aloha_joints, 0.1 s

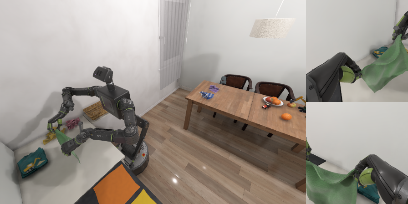R joints 92 54 -88 129 33 -61 92, 511 -108 1096, 41 33 -85, 90 1 44, 0, tips 17 44 122, 20 59 125, 4 56 124, -12 52 121, -28 54 109. L joints 95 56 -96 118 55 -39 73, 512 103 1055, 15 -45 -88, -94 21 -26, 0, tips 16 -37 126, 20 -51 126, 4 -50 125, -12 -47 122, -28 -49 109. Torso joints 435. Base. Camera 496 874 1774, -63 -52 -58, -62 78 -4
[1.666, 0.984, -1.678, 2.066, 0.969, -0.684, 1.269, 0.00, 0.016, -0.037, 0.126, 0.020, -0.051, 0.126, 0.004, -0.050, 0.125, -0.012, -0.047, 0.122, -0.028, -0.049, 0.109, 1.605, 0.949, -1.534, 2.251, 0.569, -1.072, 1.604, 0.00, 0.017, 0.044, 0.122, 0.020, 0.059, 0.125, 0.004, 0.056, 0.124, -0.012, 0.052, 0.121, -0.028, 0.054, 0.109, 0.435, 0.000, 0.000, 0.000]

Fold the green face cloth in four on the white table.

[1.678, 0.933, -1.669, 2.135, 0.798, -0.846, 1.370, 0.00, 0.018, -0.063, 0.115, 0.019, -0.038, 0.120, 0.004, -0.045, 0.122, -0.012, -0.048, 0.122, -0.028, -0.049, 0.109, 1.583, 1.002, -1.537, 2.257, 0.581, -1.003, 1.580, 0.00, 0.017, 0.058, 0.116, 0.020, 0.047, 0.121, 0.004, 0.052, 0.122, -0.012, 0.052, 0.121, -0.027, 0.054, 0.109, 0.435, 0.000, 0.000, 0.000]
